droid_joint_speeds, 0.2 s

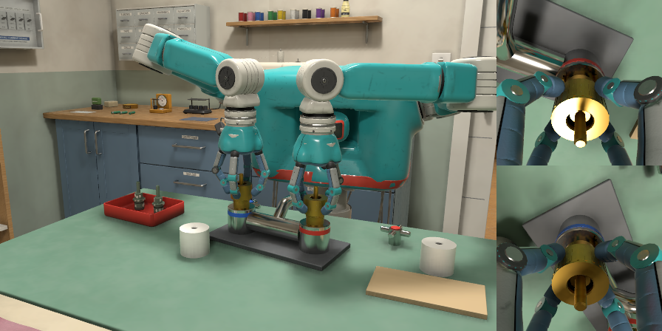R joints 109 41 -93 91 -69 77 154, 476 -87 95, 0 0 -100, -8 100 0, 38, tips 0 -25 123, 26 0 123, 0 27 123, -25 0 123. L joints 97 33 -74 78 -84 92 -152, 514 68 94, 0 0 -100, -80 60 0, 38, tips 0 26 122, 25 0 123, 0 -25 123, -26 0 123. Torso joints 341. Base. Camera 1262 230 338, -91 -35 -23, -36 93 0

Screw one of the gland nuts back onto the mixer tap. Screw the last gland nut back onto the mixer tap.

[-0.08, 0.00, 0.13, 0.00, -0.08, 0.09, -1.02, 0.66, 0.000, -0.017, 0.001, 0.015, 0.000, 0.001, 0.000, 0.015, 0.002, -0.015, 0.000, 0.002, 0.03, 0.01, -0.02, 0.00, 0.04, 0.00, 1.08, 0.66, 0.000, 0.016, 0.001, 0.015, 0.000, 0.002, 0.000, -0.014, 0.002, -0.015, 0.000, 0.002, 0.000, 0.000, 0.000, 0.00]
